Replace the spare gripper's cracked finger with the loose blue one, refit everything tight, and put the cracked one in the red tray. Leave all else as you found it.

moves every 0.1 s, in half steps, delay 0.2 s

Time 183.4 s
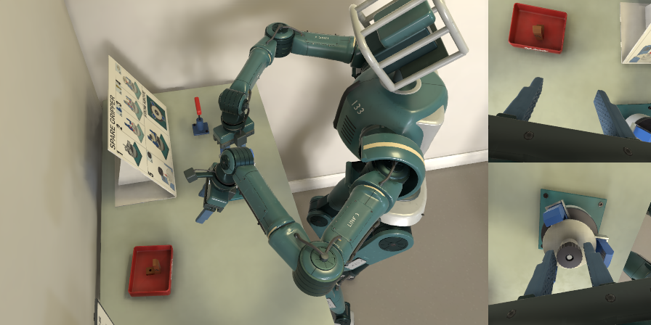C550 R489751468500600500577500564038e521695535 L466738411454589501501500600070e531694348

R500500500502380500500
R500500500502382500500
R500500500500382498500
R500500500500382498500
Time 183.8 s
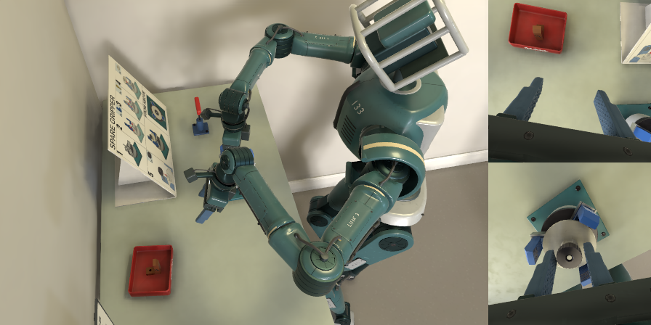C550 R489751468500600500502500600038e521696536 L466738411454589501501500600070e531694348

R500500500500384500500
R500500500500382500500
R500500500500382500500
R498500500500382500500
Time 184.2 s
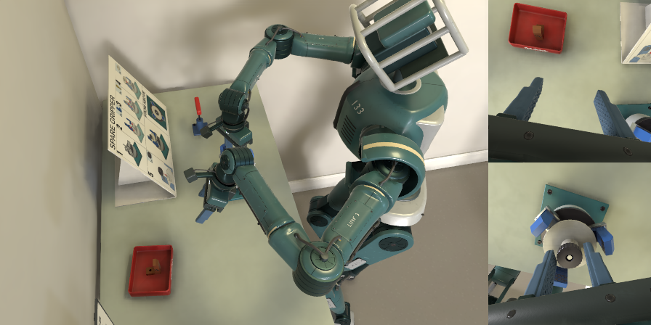C550 R489751468500600500426500567038e521697536 L466738411454589501501500600070e531694348

R500500500500382500500
R500498500502382500500
R500498500502384500500
R500500500500384498500
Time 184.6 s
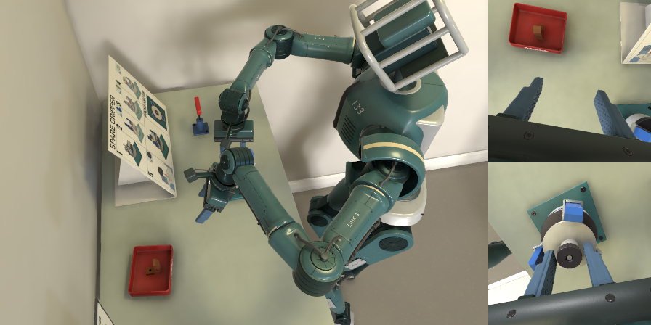C550 R489751468500600500401500488038e521698536 L466738411454589501501500600070e531694348

R500500500500382498500
R500500500500382500500
R500500500502390500479
R500500500502430500500
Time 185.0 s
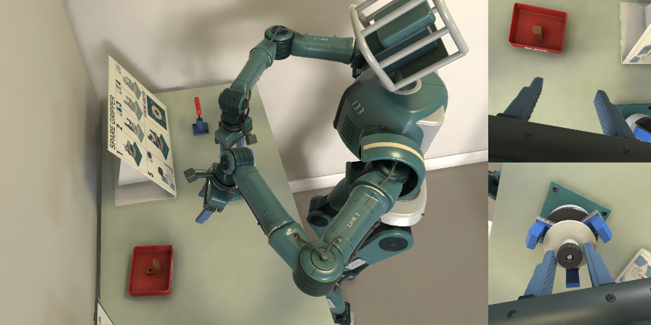C550 R489751468500600500444500417038e521698536 L466738411454589501501500600070e531694348

R500500500500474500500
hold
R500500500500508500500
R500500500500548500500
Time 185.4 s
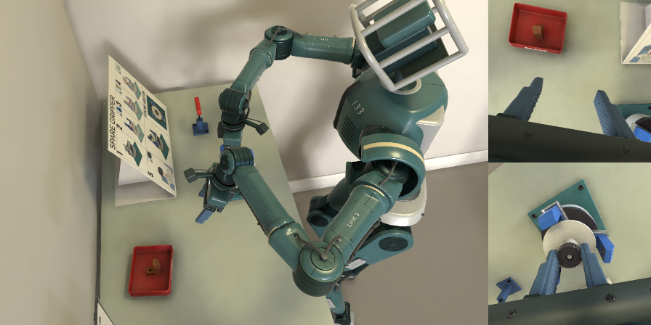C550 R489751468500600500493500400029e521698536 L466738411454589501501500600070e531694348

R500500500500590500500
R500500500500612500500
R500500500498618500500
R500500500498618502500
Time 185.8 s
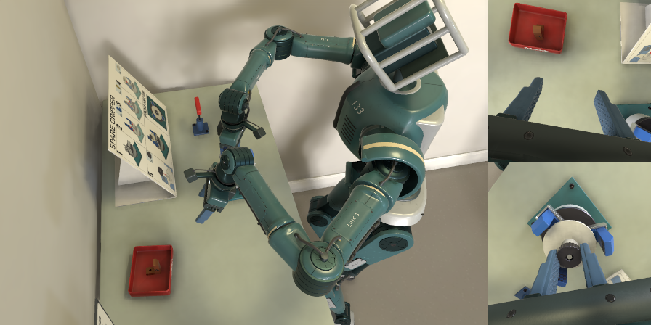C550 R489751468500600500461500408029e521698536 L466738411454589501501500600070e531694348

R500500500500618502500
R500500500500618502500
R500500500498618502500
R500500500500618502500
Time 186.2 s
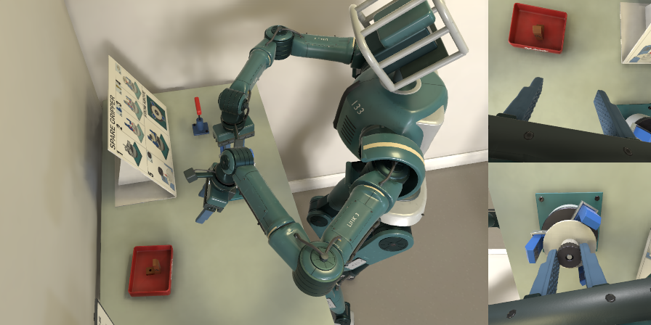C550 R489751468500600500405501469029e521698535 L466738411454589501501500600070e531694348

R500500500500618502500
R500500500500618502500
R500500500500618502500
R500500500500618502500
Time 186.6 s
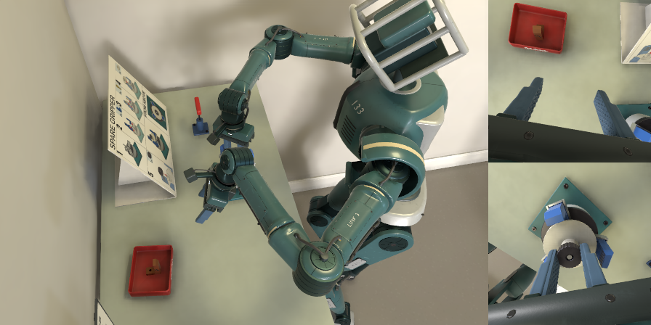C550 R489751468501600500414501552029e521697536 L466738411454589501501500600070e531694348

R500500500500618502500
R500500500502616502500
R500500500502618502500
R500500500502618502500
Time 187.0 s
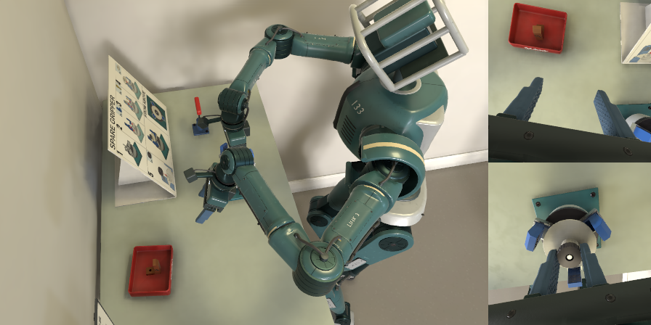C550 R489751468501600499483501599029e521697536 L466738411454589501501500600070e531694348

R500500500502618502500
R500500500500618502500e500486498
R500500500500618502500
R500500500500618502500
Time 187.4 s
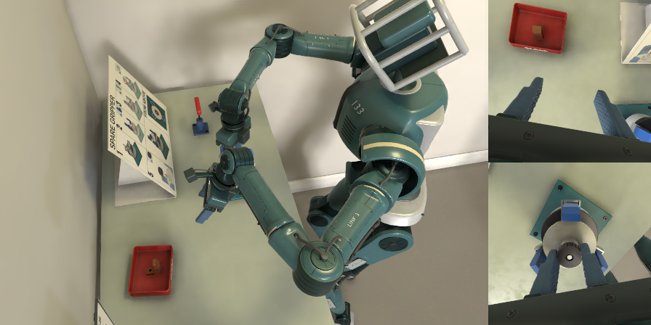C550 R489751468500600500563500578029e521696536 L466738411454589501501500600070e531694348

R500500500500610502500
R500500500500572500500
hold
hold
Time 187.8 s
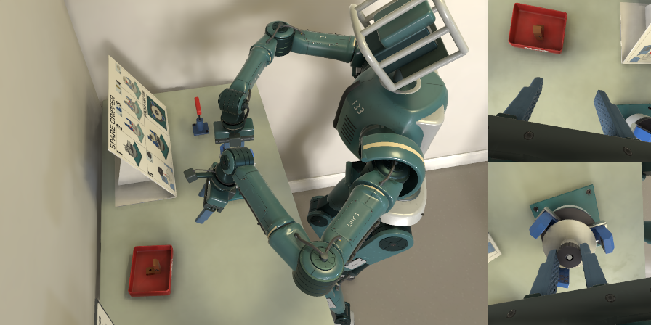C550 R489751468500600500600500505029e521694536 L466738411454589501501500600070e531694348

hold
R500500500500500502510
R500500500500500502509
hold
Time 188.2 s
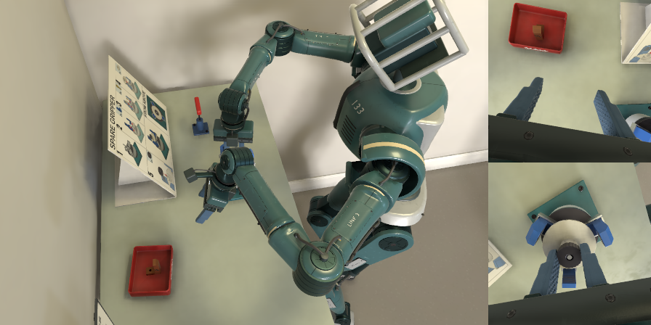C550 R489751468500600500600499493029e521694536 L466738411454589501501500600070e531694348

hold
R500500500500474500500
R500500500500428498500
R500500500502396498500
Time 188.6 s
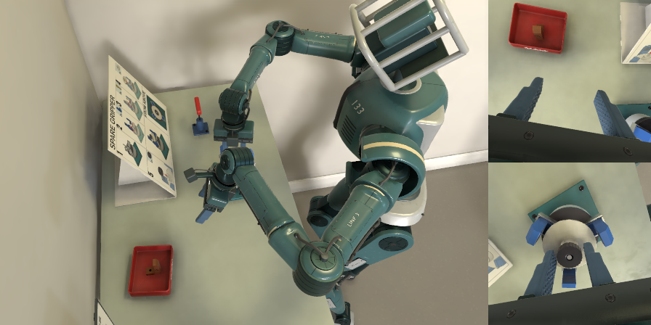C550 R489751468500600500600500495038e521694536 L466738411454589501501500600070e531694348

R500500500502386500500
R500500500500382500500
R500500500500382500500
R500500500500382500500
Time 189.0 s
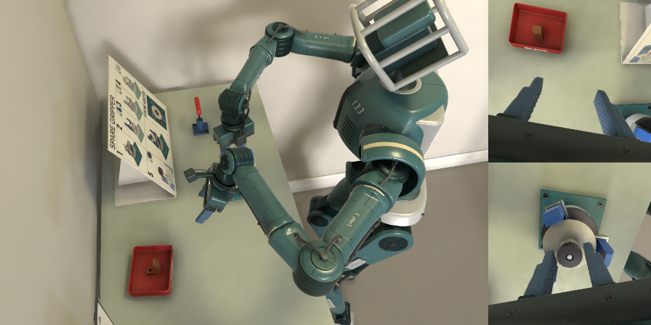C550 R489751468500600500578500563038e521695535 L466738411454589501501500600070e531694348

R500502500500382500500
R500502500500382500500
R500500500502384500500
R500500500502382500500
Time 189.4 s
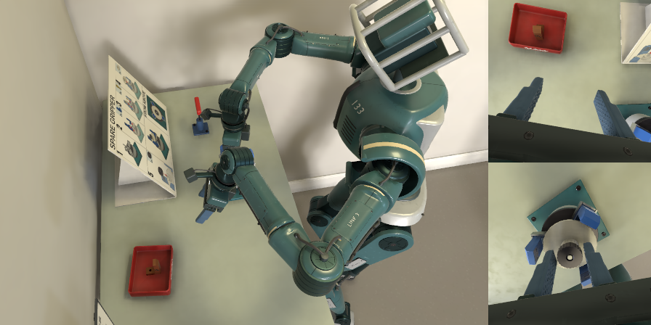C550 R489751468500600500503500600038e521696536 L466738411454589501501500600070e531694348

R500500500500382498500
R500500500500382498500
R500500500500382500500
R500500500500382500500
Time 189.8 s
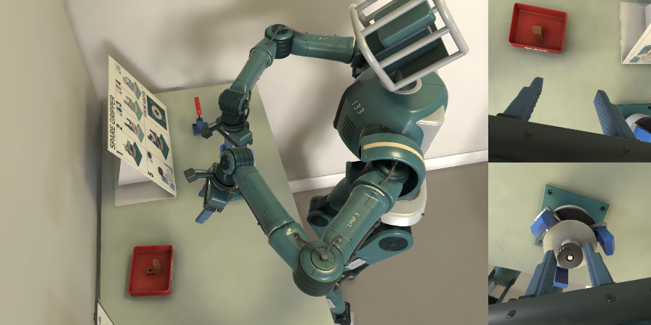C550 R489751468500600500426500568038e521697536 L466738411454589501501500600070e531694348

R500500500500382500500
R498500500500382500500
R500500500500382500500
R500500500502382500500
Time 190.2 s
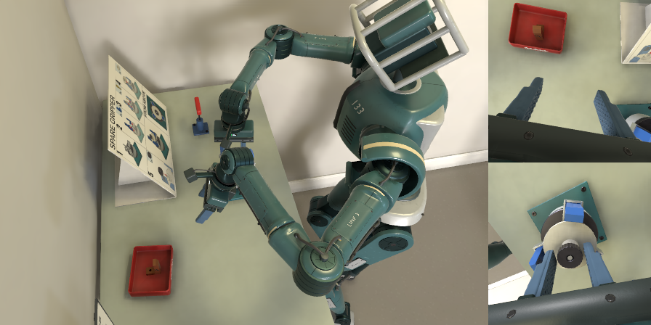C550 R489751468500600500401500488038e521697536 L466738411454589501501500600070e531694348

R500500500502382500500
R500500500500382498500
R500500500500382498500
R500500500500408500479
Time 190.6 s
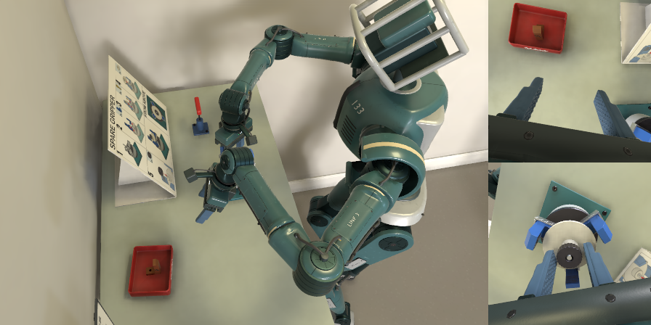C550 R489751468499600500444500417038e521698536 L466738411454589501501500600070e531694348

R500500500500454500500
hold
hold
R500500500500526500500
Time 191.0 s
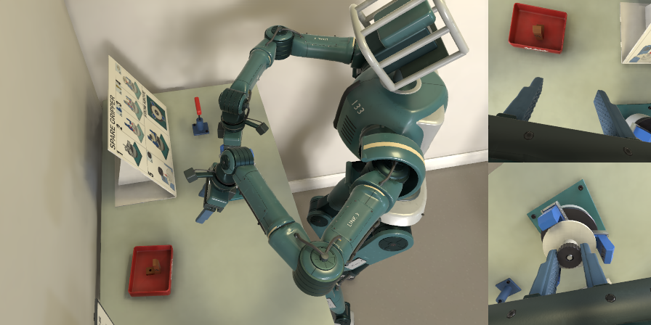C550 R489751468500600499493499400029e521698536 L466738411454589501501500600070e531694348

R500500500500570500500
R500500500500604500500
R500500500500616500500
R500500500500618500500
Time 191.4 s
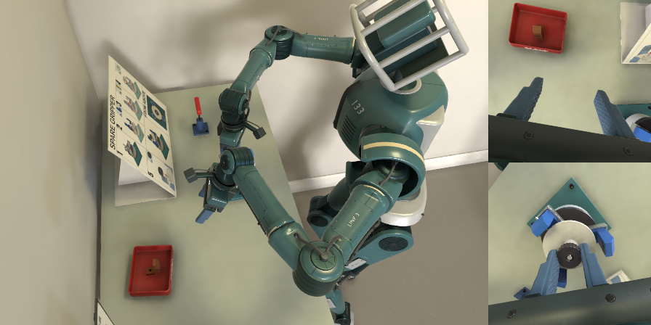C550 R489751468500600500461500408029e521698536 L466738411454589501501500600070e531694348

R500500500500620500500
R500500500500618502500
R500500500500618502500
R500500500500618502500
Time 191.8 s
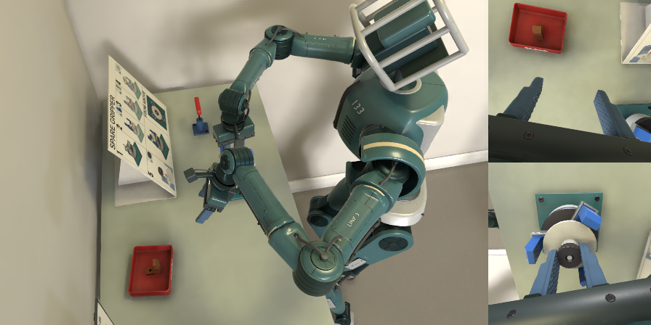C550 R489751468500600500405500469029e521698536 L466738411454589501501500600070e531694348

R500500500500618502500
R500500500500618502500
R500500500500618502500
R500500500500618502500
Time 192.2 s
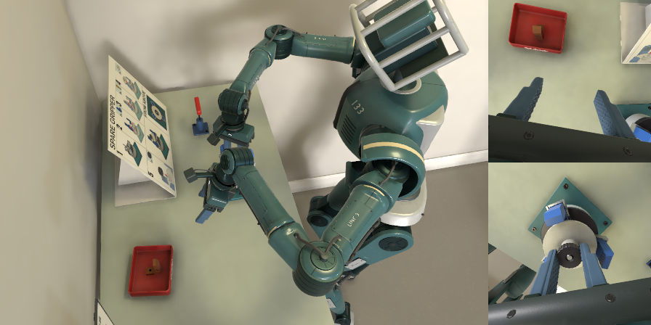C550 R489751468501600500414501551029e521697536 L466738411454589501501500600070e531694348

R500500500500618502500
R500500500500618502500
R500500500500618502500
R500500500500618502500
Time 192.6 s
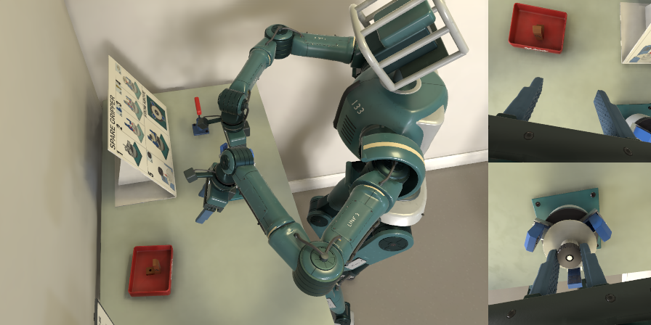C550 R489751468501600500483500599029e521697536 L466738411454589501501500600070e531694348

R500500500502618502500
R500500500502618502500
R500500500500618502500
R500500500500618502500
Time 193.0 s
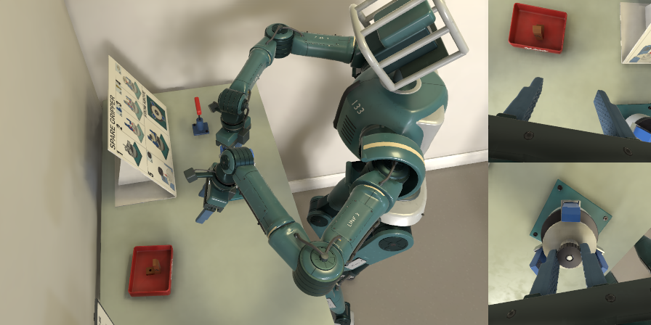C550 R489751468501600500563500577029e521696536 L466738411454589501501500600070e531694348

R500500500500618502500
R500500500500592502500
R500500500500546502500
hold
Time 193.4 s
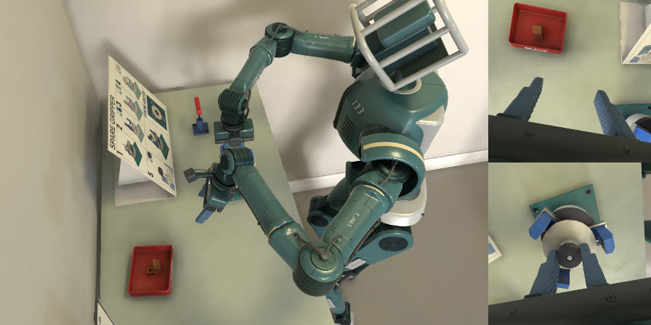C550 R489751468501600500600499504029e521695536 L466738411454589501501500600070e531694348

hold
R500500500500500502510
R500500500500500502509
hold
